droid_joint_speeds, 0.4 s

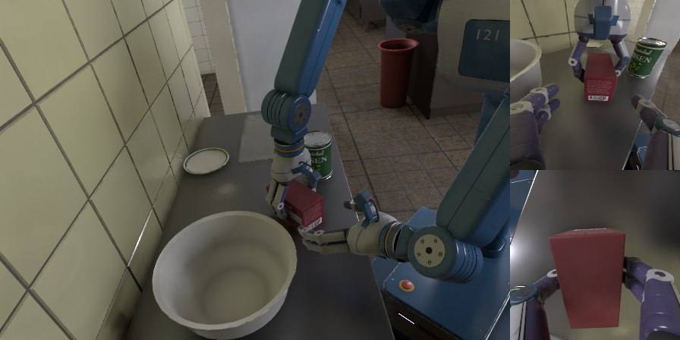R joints 129 -1 90 0 -37 7, 582 -222 822, 0 -1 -100, 99 -11 0, 59, tips 0 -43 145, 12 34 146, -12 34 146. L joints 104 -14 63 83 -72 -47, 600 -115 854, -11 -92 -36, -99 12 0, 104, tips 0 61 145, 12 -60 147, -12 -60 147. Torso joints 658. Camera 984 195 1335, -49 -66 -57, -73 67 -15

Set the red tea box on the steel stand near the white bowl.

[0.01, 0.01, 0.00, -0.01, -0.01, 0.00, 0.64, 0.000, -0.021, 0.002, 0.000, 0.016, 0.003, 0.000, 0.016, 0.003, 0.00, 0.00, 0.00, 0.00, 0.00, 0.00, 0.18, 0.000, 0.000, 0.000, 0.000, 0.000, 0.000, 0.000, 0.000, 0.000, 0.000]
